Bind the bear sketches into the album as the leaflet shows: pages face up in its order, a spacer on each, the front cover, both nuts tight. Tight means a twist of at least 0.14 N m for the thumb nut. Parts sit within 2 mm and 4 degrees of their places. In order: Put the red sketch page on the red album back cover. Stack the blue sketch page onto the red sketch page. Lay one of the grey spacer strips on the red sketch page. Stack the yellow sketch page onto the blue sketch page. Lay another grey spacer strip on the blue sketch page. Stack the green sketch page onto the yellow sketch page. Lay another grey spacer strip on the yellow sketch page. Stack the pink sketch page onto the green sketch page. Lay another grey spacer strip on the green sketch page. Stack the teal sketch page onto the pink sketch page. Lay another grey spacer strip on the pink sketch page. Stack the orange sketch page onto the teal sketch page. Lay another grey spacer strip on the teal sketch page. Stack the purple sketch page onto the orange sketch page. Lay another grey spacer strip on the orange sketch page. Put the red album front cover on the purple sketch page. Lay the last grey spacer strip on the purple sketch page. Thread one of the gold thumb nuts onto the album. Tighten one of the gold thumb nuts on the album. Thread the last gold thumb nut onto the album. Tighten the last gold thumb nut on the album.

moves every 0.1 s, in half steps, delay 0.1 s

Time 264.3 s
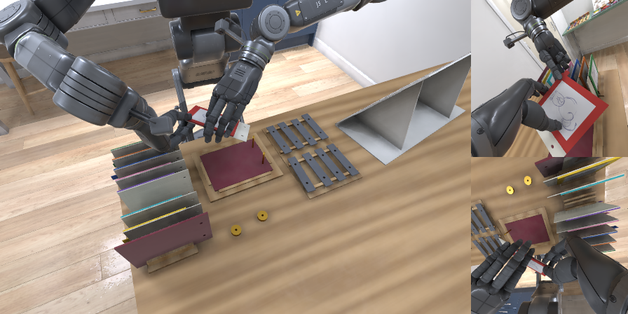C552 R469595352549535580482594471000t514538624i524553626m506552624r490543556l478542551e394560377 L488600357479596481547527584086t515491627i521400626m504380621r487394622l473398603e578546424

L509460511t501534487i500477486m500493491r500489493l499486489e509470506
L509460511t502521489i500485490m500494493r500488492e510470508
L509460511i500493495m500499497r500493495e511470510
L510466508t499502498m500502501l499495495e507474507
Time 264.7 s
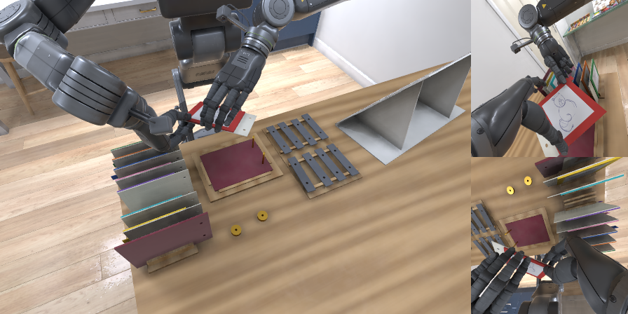C552 R469595352549535580482594471000t514539623i524553626m506554625r490543556l478542551e394560377 L489592358479596481547527584096t516527615i521379614m504373612r487379613l472386595e580540425

L504478507m500504503l499496497
Lm500504503
Ll499497497
hold
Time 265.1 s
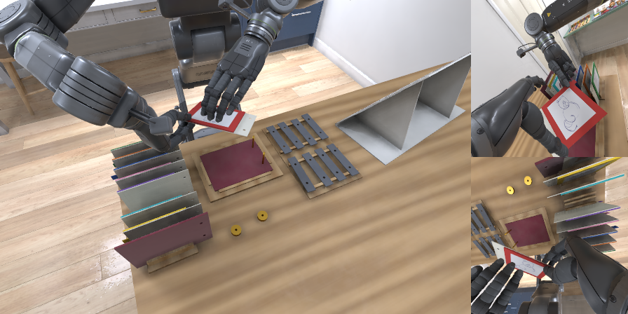C552 R469595352549535580482594471000t514539623i524553626m506554625r490543556l478542551e394560377 L490589359479596481547527584096t515528614i521378614m504377615r487378612l472383592e581538426

Lt500500499l500499499
L501498502
L500500504498496501500t500499500i500501500m500501500r500501501l500502502
L496502509498490504500t500495503i500503502m500502501
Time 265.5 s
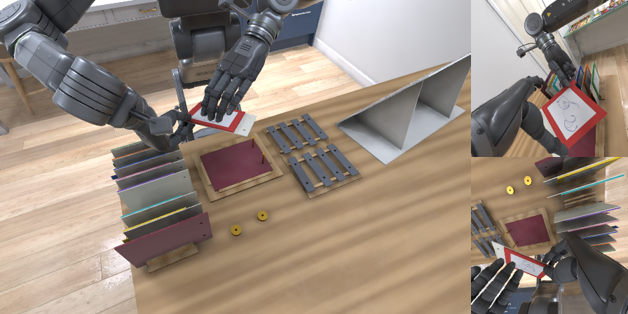C552 R469595352549535580482594471000t514539623i524553626m506554625r490543556l478542551e394560377 L490589359479596480546527584096t514527614i521379614m504378615r487378612l471382591e581538426

L495506515498482504500t501499501i500499500m501500500r500501501
L493508519497476507500t501494503i500502501m500501501
R499498503 L489514516495476508500t501489504i500505502m500503501
L489526509496480505500t500488505i500507503m500504501
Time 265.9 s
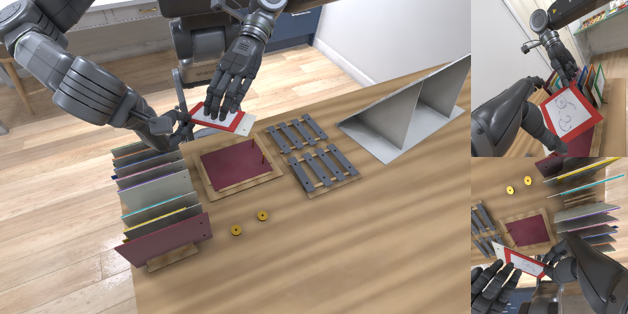C552 R469595352549535580482594471000t514539623i524553626m506554625r490543556l478542551e394560377 L488591362478594475531531590096t515520618i521382616m504380616r487379613l471383593e580546425

Rt502523490m500491495 L489532502497486502500t500506497i500499500m500500501
L491534496498494501500e485526491
L493534493
L495532492
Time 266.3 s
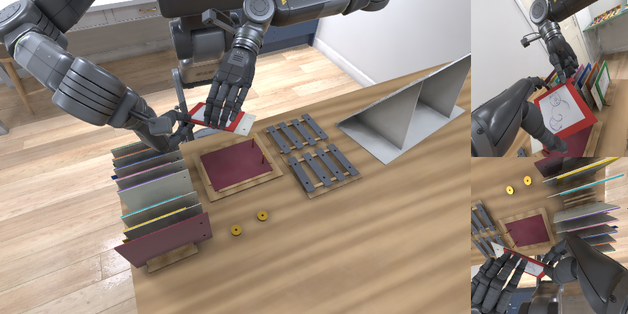C552 R469595352549535580482594471000t514539623i524553626m506554625r490543556l478542551e394560377 L486598361479594472525532591096t515524615i521381616m504380617r487379613l471383593e577553424

L495522496
Lt500501500
hold
hold
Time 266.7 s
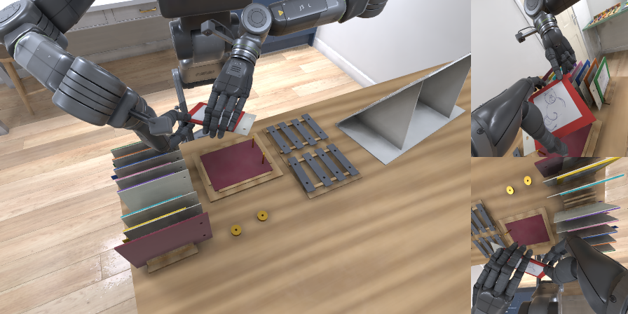C552 R469595352549535580482594471000t514539623i524553626m506554625r490543556l478542551e394560377 L486601360479594472525532591096t515526615i521381616m504380617r487379613l471383593e576555423

Lt500496503i500504504m500506504r500505504l501505504
Lt500489507i500510507m500512508r500511507l501510508
Lt500489507i500512507m500511507r500512507l500510508
Rt503522490i496487494m499490495 Lt500493503i500508504m500506503r500506503l500505504
Lt500490504i500506502m500500499r500506502l500505503
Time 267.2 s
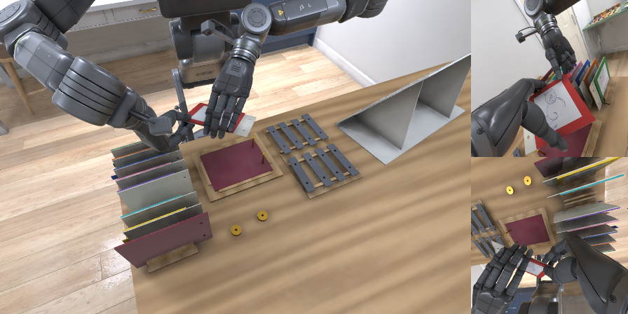C552 R469595352549535580482594471000t514539623i524553626m506554625r490543556l478542551e394560377 L486601360479594472525532591096t515520620i521387621m504391625r487390620l472393600e576555423

Lt500484505i500508503m500500499r500501500
Lt500481506i500509503m500501500
L502498503t500485505
Lt500492502i500506502m500503501r500499500l500502501
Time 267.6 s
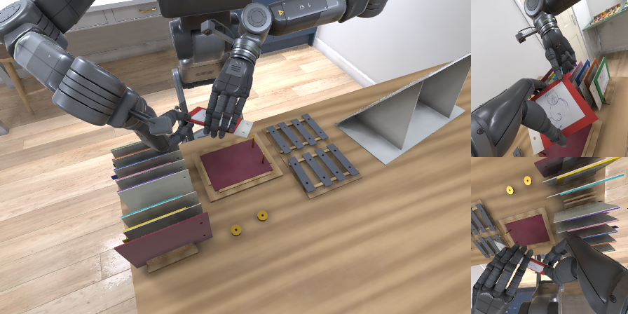C552 R469595352549535580482594471000t514538624i522552625m506553624r490543556l478542551e394560377 L486601360479594472525532591096t515506625i521394623m504392624r487392620l472397603e576555423

Lt500499500i500504502
L500500504t500502500i500502502m500501501l500502501
Rt503524490m499492497 Lt500503499
Lt500503499
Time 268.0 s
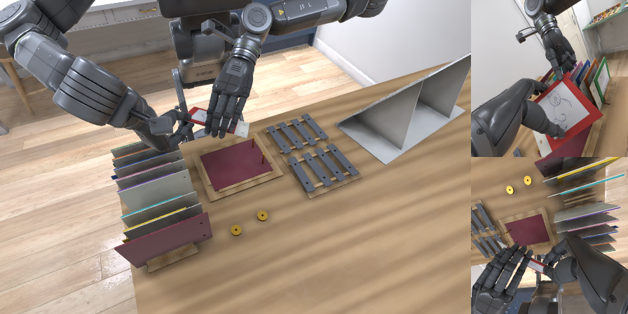C552 R469595352549535580482594471000t514538624i522553625m506552624r490543556l478542551e394560377 L486601360479594472525532591095t515505625i521395624m504394625r487391620l472399604e576555424

Li500501500m500492498
hold
Lm500493498
Lm500496500
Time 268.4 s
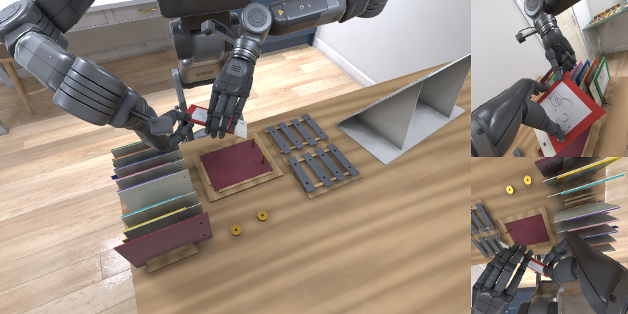C552 R469595352549535580482594471000t514538624i522553625m506552624r490543556l478542551e394560377 L486601360479594472525533591096t515507624i521397625m504387623r487391620l472399604e576555424

hold
Lm500498500
Lm500498500
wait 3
Lt500508497i500493497m500509500r500499500l500493496
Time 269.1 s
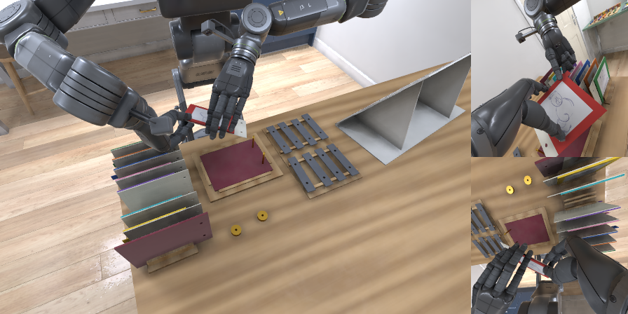C552 R469595352549535580482594471000t514538624i522553625m506552624r490543556l478542551e394560377 L486602360479594472525533591096t515507624i521397625m504382623r487391620l472399604e576555424

Lt500514494i501486493m500502497r500494496l500489493
Lt500518492i501480487m500494493r500492495l501488491
L501496502t500514492i501481485m500491493r500492494l500491493
Lt504509494i500488489r500492495l499493494
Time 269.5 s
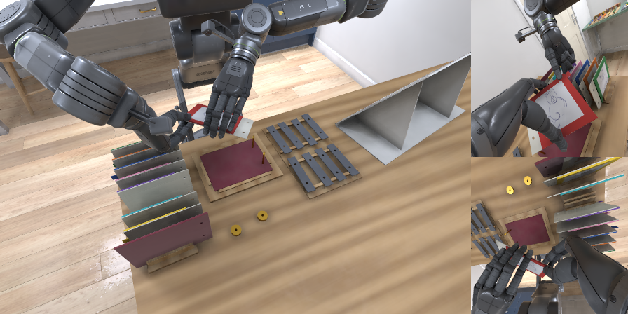C552 R469595352549535580482594471000t514539624i522553625m506553625r490543556l478542551e394560377 L486602360479594473526532591096t515525617i521379614m504380617r487383615l472386595e576555424

L501494502t501503497i500499499m500498498
L504482507t499501499i500504504
L509468511
L510460513
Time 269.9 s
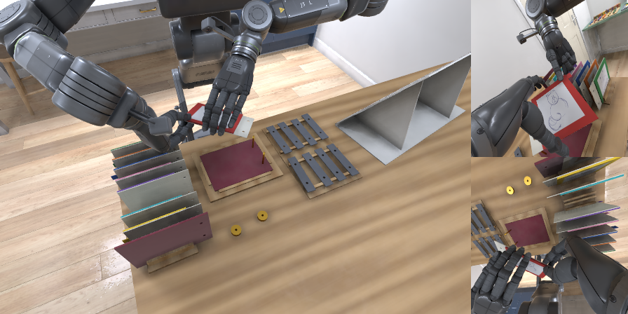C552 R469595352549535580482594471000t514539624i522553625m506553625r490543556l478542551e394560377 L486598361479594472526533591096t516528614i521378614m504378615r487378612l471383592e578553424

L511460514e513468506
Rt502523490i498488495 L508462514
L507466512
L505478508
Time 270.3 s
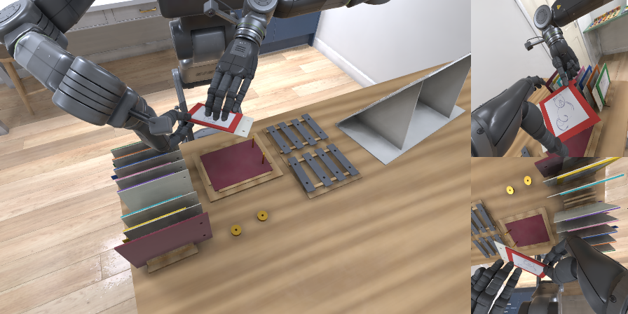C552 R469595352549535580482594471000t514539624i522553625m506553625r490543556l478542551e394560377 L488591363479594472525533591096t516528614i521378614m504378615r487377612l471383592e580547425

hold
hold
hold
L494518499499498506500t499499500i500501501r500501500l500499499
L490538495498496508500
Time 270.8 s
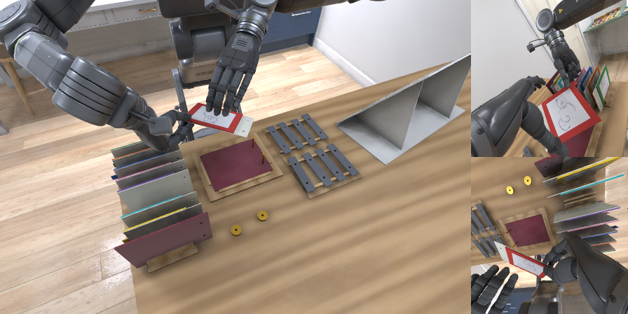C552 R469595352549535580482594471000t514539624i522553625m506553625r490543556l478542551e394560377 L488590364479594472525533591096t516528614i521378614m504378615r487377612l471383592e580549425

L489546493498496508500m500501500
L490542492497496507500
L490536492e489530497
L491528494e490518495
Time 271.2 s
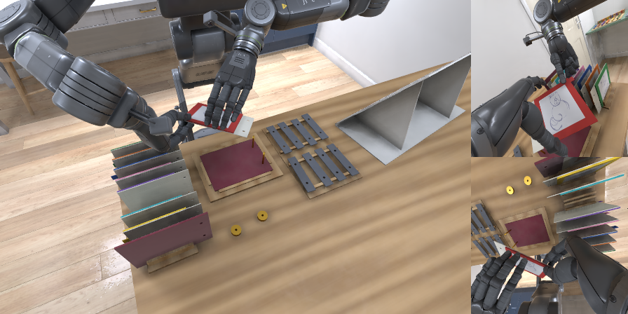C552 R469595352549535580482594471000t514539624i522553625m506553625r490543556l478542551e394560377 L486600362474592471521535591096t515527614i521379615m504379615r487378612l472383592e578558425

L495516496498500501500e493510497
Le498508501
hold
hold
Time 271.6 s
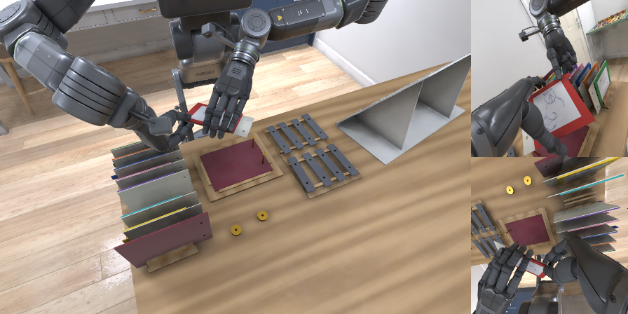C552 R469595352549535580482594471000t514539624i522553625m506553625r490543556l478542551e394560377 L485603360474592470521536591096t515527614i521379615m504379615r487378612l472383592e577559425

Lt501497502i500504502m500502502r500502502l500503503
Lt501492505i500509506m500507506r500508506l500508507
Lt500489507i500512508m500511508r500512508l500511509
Li500510506m500511507r500511506l500505504
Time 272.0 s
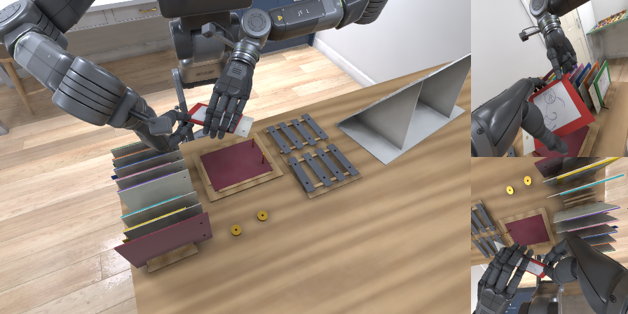C552 R469595352549535580482594471000t514539624i522553625m506553625r490543556l478542551e394560377 L485603360474592470520536591096t515520619i521387620m504385621r487386618l472390599e577559425

Lt500498502i500502501m500506503r500506503l500504503
Lt500502498i500507503m500500499r500506502l500504503
Lt500494501i499510504m500500499r500501500
L502500503t500489502i499511504m500502499
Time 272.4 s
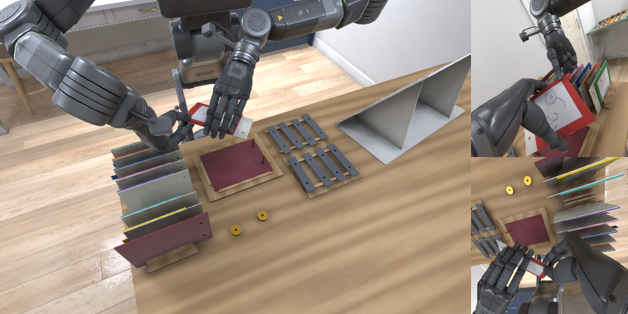C552 R469595352549535580482594471000t514539624i523553626m506553625r490543556l478542551e394560377 L485603360474592470520536591096t516521618i521389622m504391623r487393621l472396603e577559425

L503500505t499484504i500512503m500504500r500505501
Li500513504r500502501
Li500515505m500503501
Lr500504501
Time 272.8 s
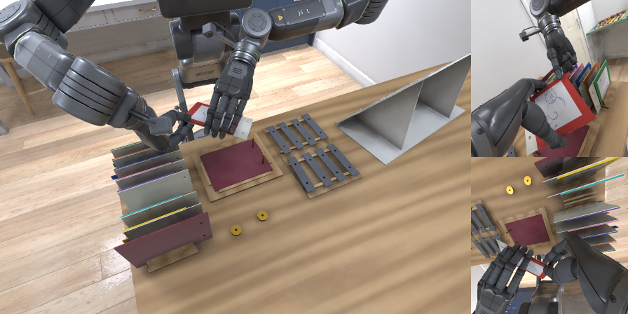C552 R469595352549535580482594471000t514539624i523553626m506553625r490543556l478542551e394560377 L485603361474592470521536591096t516515621i521388621m504392623r487391620l471397603e577560425

Lt498490502r501506502
Lm500492498
Li499511504m500491498
Lm500491498r500505501
Lm500494498
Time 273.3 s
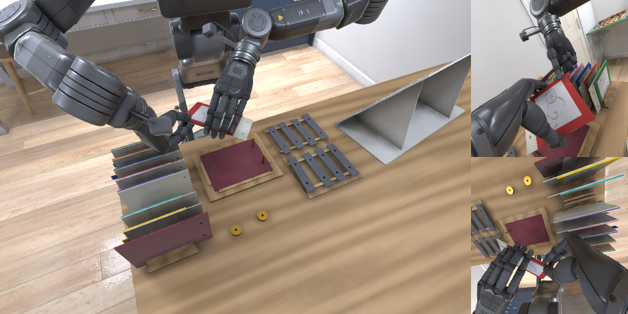C552 R469595352549535580482594471000t514539624i523553626m506553625r490543556l478542551e394560377 L485603361474592470521536591096t516515621i522387621m504384622r488391620l471397603e577560425

Li500512504m500496499
Lm500498500r500506502
Lt499491502i500509504m500500501
Rt501523490i499488495m499491495
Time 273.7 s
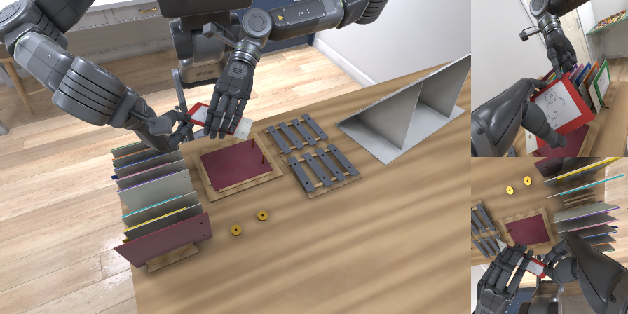C552 R469595352549535580482594471000t514539624i523553626m506553625r490543556l478542551e394560377 L485603361474592470521536591096t516515621i522386621m504380621r488390620l471397603e577560425

hold
hold
Ri497491496m501492496
hold
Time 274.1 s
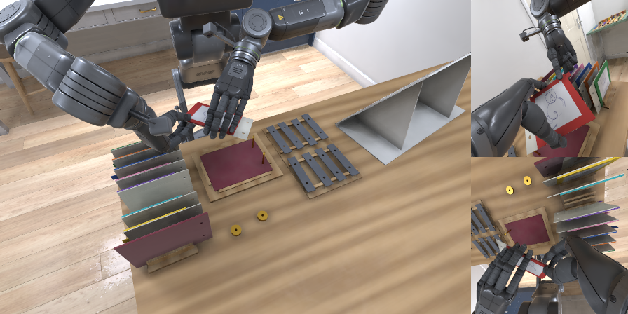C552 R469595352549535580482594471000t514539624i525553626m505553625r490543556l478542551e394560377 L485603361474592470521536591096t516516621i522386621m504380621r488391620l471397603e577559425

hold
Rt500511496i498495498m499495498
Rt500499500i500499500m499499500
Rt500499500i501500500m499500500
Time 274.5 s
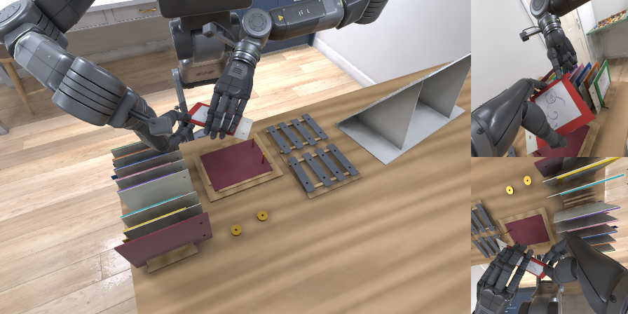C552 R469595352549535580482594471001t515538624i525554626m506553625r490543556l478542551e394560377 L485603361474592470520536591096t516516621i522386621m504380621r487391620l471397603e577560425

R499494498t500499500i501501500m499501500
R485486479497498499500t499499500i500502500m499502500
R469480458490494499500t499498499i500502499m500503499
R460482459473486503500i500502499m500503499 L503502501503496498500
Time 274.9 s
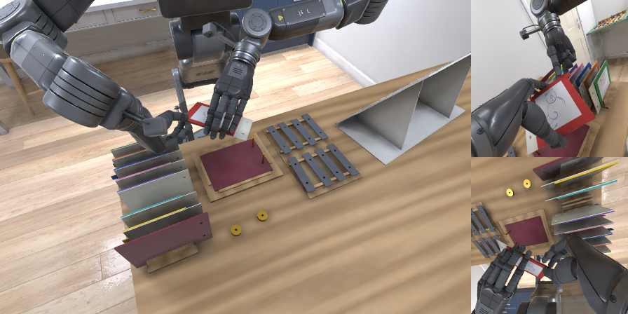C552 R465593347548537580483593468005t514536624i525556626m505556625r490543556l478542551e395558377 L485603361474592470520536591096t516515621i522389622m504380621r487391620l472397603e577560425

R459486472457478503500t500499500i500504500m500503500r500499502l500499501 L507508500505490497500i500507503
R459490483450472503500i499503501r500498503l500498504 L509514499508484497500i500505502r501507502
R460492489448470504500t501500501i498501500m501501500r500497504l501497504 L509518499511480495500t498492502i500502501
R463494490448470504500r500499506l501499505 L511522495513476494500t497494501i500497499l500502501
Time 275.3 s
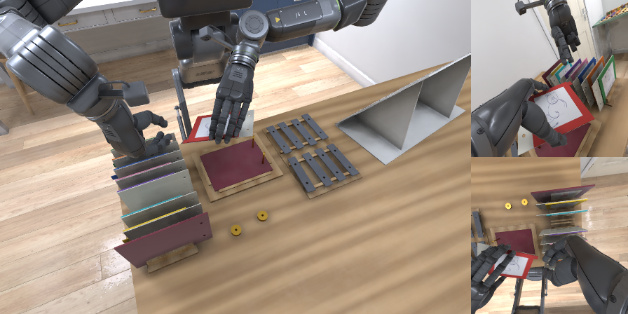C552 R456592342532564570490576436010t514535624i525560626m506559625r490541559l478539554e387553379 L487606360479594473511530595096t517513622i522393624m504380621r486390620l471396602e574561423

R463496490448470504500 L515526493516474495500i500496498r502509502e474502481
R464496492448472504500r500500504l500500503 L516528492517472494500e470500479
R462496493448472504500 L516528492517470494500e468504480
R461496494447470502500r500500502l500500502 L517530494519468493500
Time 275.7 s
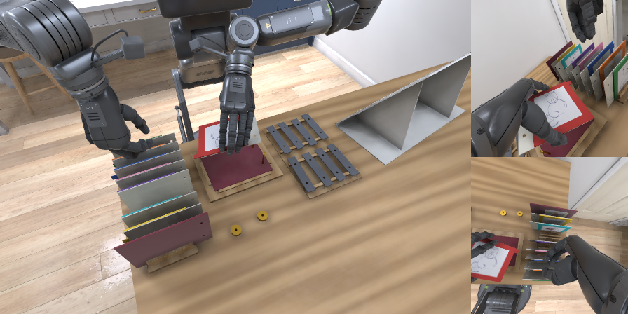C552 R447593338517587546504546411010t515535624i524559625m506559625r490540565l478539558e375551385 L490613358488598482492518598096t517513622i522393624m504380621r486389620l472396602e569562420

R461496494447470502500 L517530494519468493500
R464498494450472503500t500499500 L515526493515472493500
R464500494448472504500 L515524493513476494500
R462508496450472503500 L514520496511480495500
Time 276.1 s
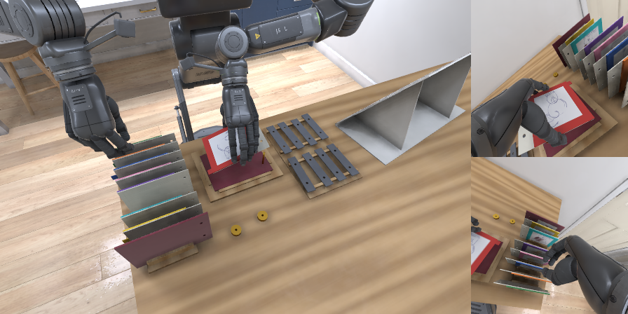C552 R438594335507599512524510404010t515534624i524559625m506559625r490541566l478539560e362551395 L494619357495600492472506596096t517513622i522393624m504380621r486389620l472396602e562564417

R465518496454474503500 L512516497510484496500
R475536497468480501500 L508510497508488497500
R488548500481488500500 L504506500505492497500
R496534500491496501500 L504502500
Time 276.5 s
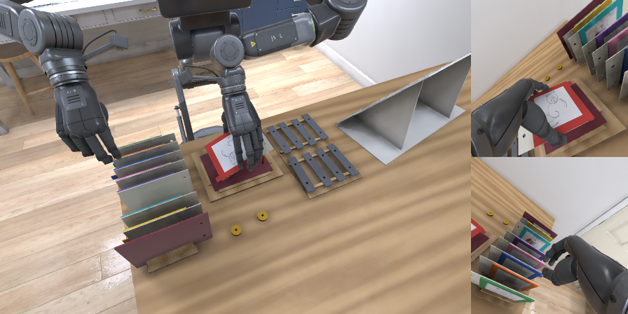C552 R432601333506599488539487409010t515534624i524559625m506559625r490541566l478539560e354552404 L495622356498600498463502593096t517513622i522393624m504380621r486389620l472396602e559565415

L503500501500498500500
R502498503
hold
R499500503
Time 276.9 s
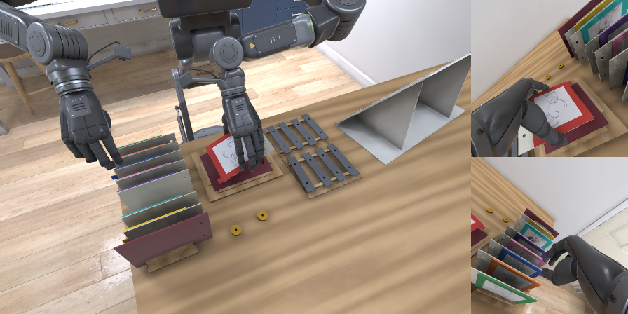C552 R432602333505599487539486409010t515534624i524559625m506559625r490541566l478539560e354553405 L496623356498600498462501593096t517513622i522393624m504380621r486389620l472396602e558565415

R499512503 L500498504498500504500
R501526502 L500498504494502506500
R502528503 L503498505492502510500
R502524503 L505500504491502513500e522504512
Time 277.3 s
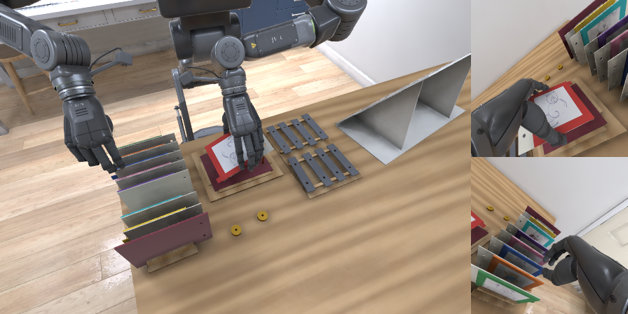C552 R432607333505599487539486409010t515534624i524559625m506559625r490541566l478539560e354554405 L495623356494600495463503593096t517513622i522393624m504380621r486389620l472396602e561567417

R502522503 L503500505489502516500
R501518502 L503500508486502516500
R499510503 L503500508486502516500
L504500507489502516500
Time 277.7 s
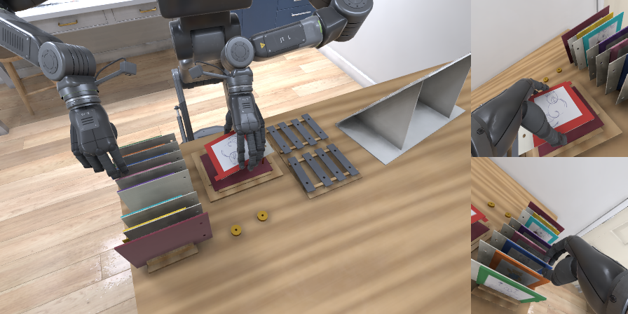C552 R432611333505599487539486409010t515534624i524559625m506559625r490541566l478539560e354556405 L495623357483598486464507593096t517513622i522393624m504380621r486389620l472396602e566569421

L503500505489502516500
L501502506487502517500
L501500506488502515500
L501500506490502511500
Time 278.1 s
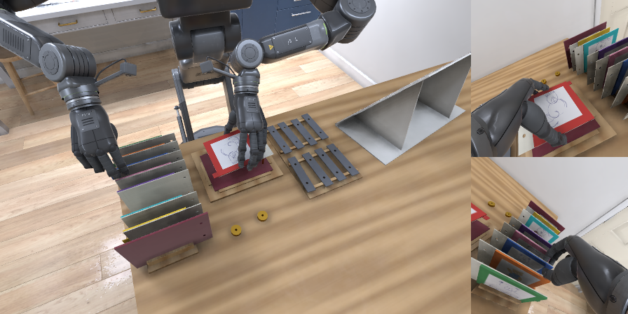C552 R432611333505599487539486409010t515534624i524559625m506559625r490541566l478539560e354556405 L495624357472593479464510593096t517513622i522393624m504380621r486389620l472396602e571573426

L500498504494502509500
L502500503497500507500
L504502502e504498502
L501506502498500501500
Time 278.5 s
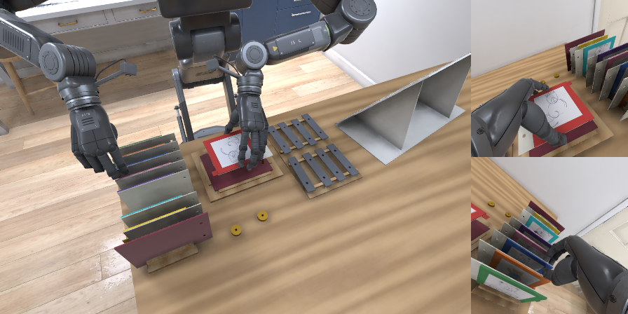C552 R432611333505599487539486409010t515534624i524559625m506559625r490541566l478539560e354556405 L495624358467591476464511593096t517513622i522393624m504380621r486389620l472396602e573574428

L501508502
L500510504
hold
L501500502
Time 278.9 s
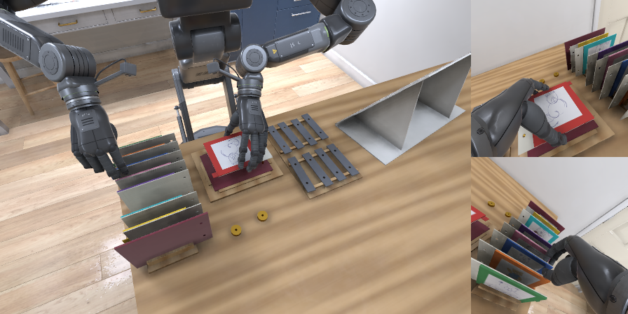C552 R432611333505599487539486409010t515534624i524559625m506559625r490541566l478539560e354556405 L495626358467591476464512593096t517512622i522393624m504380621r486389620l472396602e573575428

Li499500500
hold
Li500499500r502507502
hold
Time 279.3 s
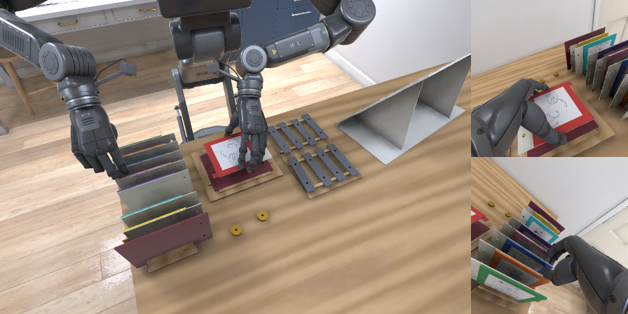C552 R432611333505599487539486409010t515534624i524559625m506559625r490541566l478539560e354556405 L495626358467591476464512593096t517512622i521393624m504380621r486389620l472396602e572575428

L502502503
L502504503499500503500r502508502
L501508502
L501508502
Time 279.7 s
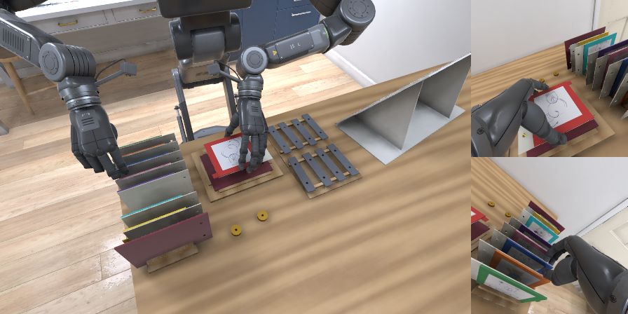C552 R432611333505599487539486409010t515534624i524559625m506559625r490541566l478539560e354556405 L495627358466591476464512593096t517512622i522392623m504380621r486389620l472396602e573576429

hold
hold
hold
hold
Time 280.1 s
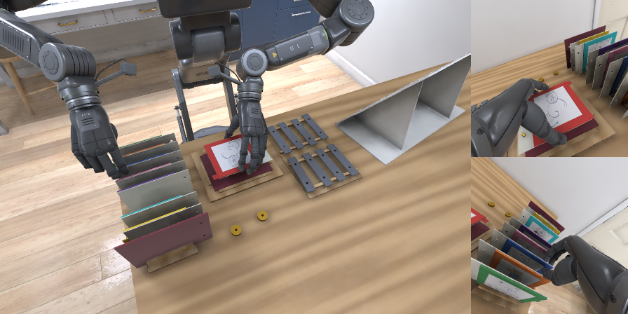C552 R432611333505599487539486409010t515534624i524559625m506559625r490541566l478539560e354556405 L495628358466591476464512593096t517512622i522392623m504380621r486389620l472396602e572576429

hold
hold
Rt500505500i500496500m500496500 L501504502
L501510502
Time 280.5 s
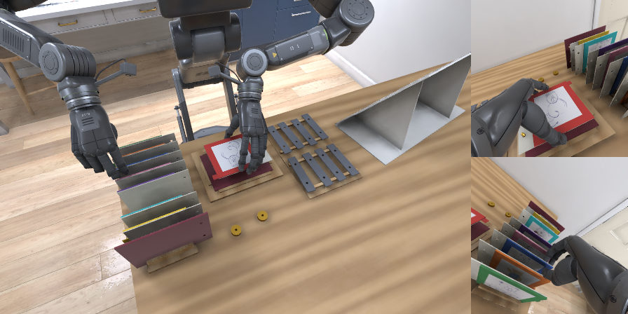C552 R432611333505599487539486409009t515535624i524558625m506558625r490541566l478539560e354556405 L495629358466591475464512593096t517512622i522392623m504380621r486389620l472396602e572577429

Rt500505500i500495500m500496500 L500514504
Rt500505500i500495500m500496500 L502516503
Rt500501500i500499500m499500500 L501518502
Rt501511496i499496498m499496498r500500499l501500499 L501516502
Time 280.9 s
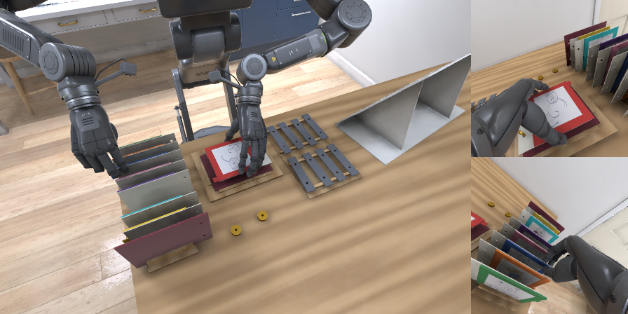C552 R432611333505599487539486409002t515538625i524554626m506555626r490541566l478539560e354555405 L495632358466591476464512593096t517512622i522392623m504380621r486389620l472396602e572579430

Rt503520491i498492496m499492495r500500497l501500497 L501510502e496500498
Rt503525488i497488494m500489493 L501506502
Rm500489494r500500497l500500497
Rt503523490i497488495r500500497 L502502503500500500500
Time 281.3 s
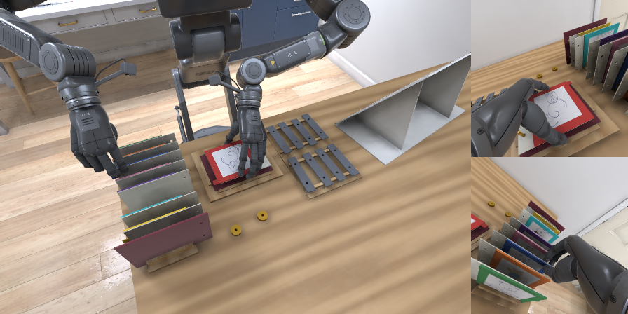C552 R432611333505599487539486409000t515540624i524554625m507555624r490540563l479539556e354555405 L495634358466591475464512593096t517512622i522392623m504380621r486389620l472396602e571579430

Rm498489495r500500497l500501498
Rr500500497l501501498
R503494501 Lt498496501r502506502
R502480499507500503500r500501497l500501498 Lt499499500r501502501l500501500
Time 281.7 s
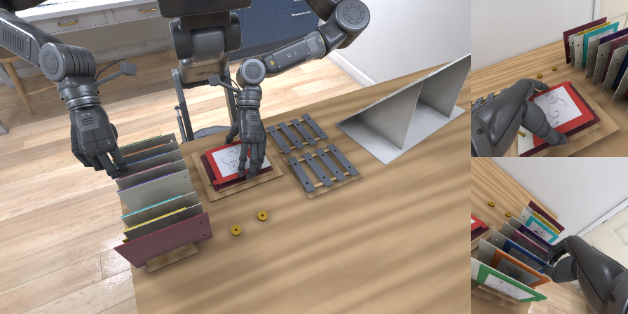C552 R432611333505599487539486409000t515540624i524554625m506554625r490540559l479540554e354555405 L495634358467591476465512593096t517512622i522392623m504380621r486389620l472396602e571579430

R503460498513500506500 Lt500501500i500499500r500499500l500499500
R503432498517500508500 Lt500501499i500498499m500498499r500499499l500498499
R504406500517498508500r499501498l500501498e512468478 Lt500502499i500498499m500497498r500499499l499498499
R503388501e510462482 L501496502t500502498i500496497m500497497r500498498l499498499
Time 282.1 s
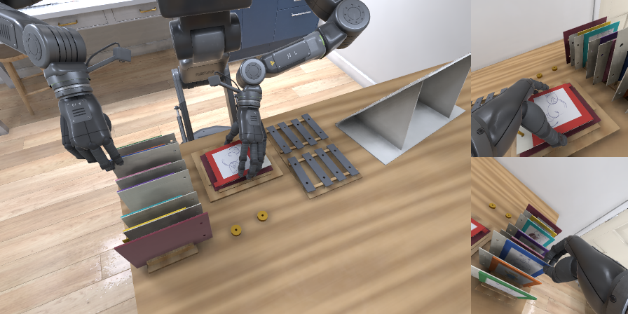C552 R432599333501600498539498408000t515540624i524554625m505554625r490542557l479541552e357551401 L495634358467591476465512593096t517514621i522392623m504379620r486387619l473394601e571579430

R501380502506500501500 L501494502t500505498i500490494m500496496r500495496l499495496
R500402504 L501482502t502512494i500486491m500495494r501490493l499489491
R502430503500500500500 L501468502t499511495i500487491m500498496r501492494l499489490
R501464502 L501456502t498508495i500490492m500501498l500493494
